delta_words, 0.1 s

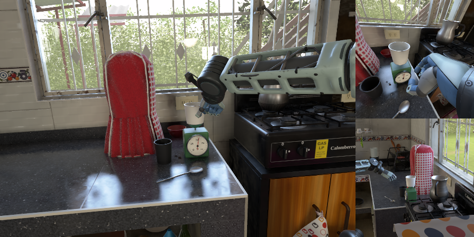R 72 183 750, -43 82 39, 60 -6 79, 11, tips 15 23 90, 15 56 91, 5 37 62, -9 34 55, -18 33 50. Camera 390, -1 24 97, 100 5 0

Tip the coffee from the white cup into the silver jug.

R right 15 up 7 away 12 tipaway 4 cw 7 tipleft 5 open 1t500500500i500500500m500500500r500500501l501500499
